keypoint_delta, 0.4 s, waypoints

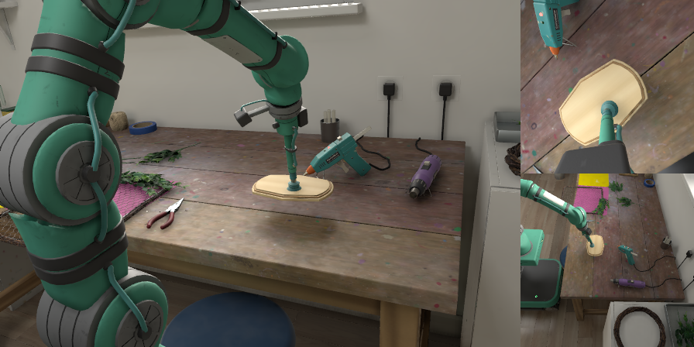R 42 408 890, 6 95 30, 56 22 -80, 0. Camera 478, -3 38 93, 100 9 0

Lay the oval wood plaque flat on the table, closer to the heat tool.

R526536431500501500500501500
